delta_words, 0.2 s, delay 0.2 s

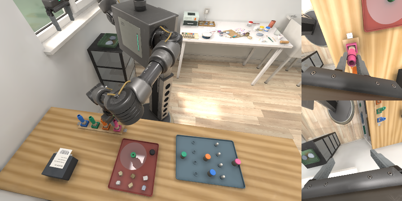R -467 295 784, -6 100 7, -23 5 -97, 110. L -239 748 431, 0 100 0, -54 0 -84, 27. Base. Camera 1646, -1 78 63, 100 2 0

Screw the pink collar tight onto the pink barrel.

R right 0 L away 1 cw 51 close 27 B500500500
